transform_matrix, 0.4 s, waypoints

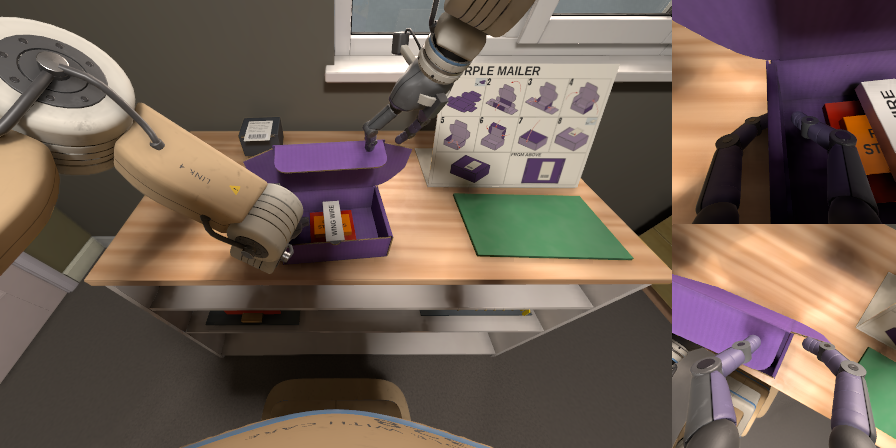R 511 -94 226, 34 23 -91, 45 -89 -6, 49, tips 0 -36 145, 0 29 146. L 499 117 25, 77 3 -63, 3 -100 -1, 17, tips 0 16 146, 0 -17 147. Base. Head 0 50. Camera 109 0 473, 64 0 -77, 0 -100 0
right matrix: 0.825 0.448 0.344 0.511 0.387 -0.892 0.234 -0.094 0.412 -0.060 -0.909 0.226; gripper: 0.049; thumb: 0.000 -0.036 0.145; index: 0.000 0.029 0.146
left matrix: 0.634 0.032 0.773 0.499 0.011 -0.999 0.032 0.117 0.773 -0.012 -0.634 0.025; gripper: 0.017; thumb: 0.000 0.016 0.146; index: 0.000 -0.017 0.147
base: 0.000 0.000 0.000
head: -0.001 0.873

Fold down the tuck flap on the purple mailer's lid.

right matrix: 0.710 0.644 0.286 0.521 0.614 -0.764 0.198 -0.100 0.346 0.035 -0.938 0.227; gripper: 0.058; thumb: 0.000 -0.038 0.147; index: 0.000 0.036 0.146
left matrix: 0.612 0.024 0.790 0.500 0.009 -1.000 0.023 0.116 0.791 -0.007 -0.612 0.021; gripper: 0.002; index: 0.000 -0.010 0.145
head: -0.004 0.872
